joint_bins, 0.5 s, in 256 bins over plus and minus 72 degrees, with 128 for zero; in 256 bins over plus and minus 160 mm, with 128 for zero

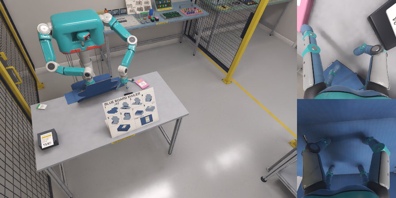R joints 44 14 -65 80 45 -86 23, 388 -44 864, 0 1 -100, 71 70 1, 99, tips 0 -56 123, 56 0 123, 0 56 123, -56 0 123. L joints 58 40 -82 74 -109 69 52, 483 264 876, 0 10 -100, 100 4 0, 47, tips 0 30 111, 92 0 113, 0 -30 111, -96 0 109. Torso joints 612. Base. Camera 1775 -200 2185, -59 33 -74, 44 90 5

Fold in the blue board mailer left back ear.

128 128 128 128 128 128 128 201 128 128 128 129 128 128 128 129 128 128 128 128 123 136 127 164 116 137 172 95 128 128 128 128 128 128 128 128 128 128 128 128 128 128 128 128
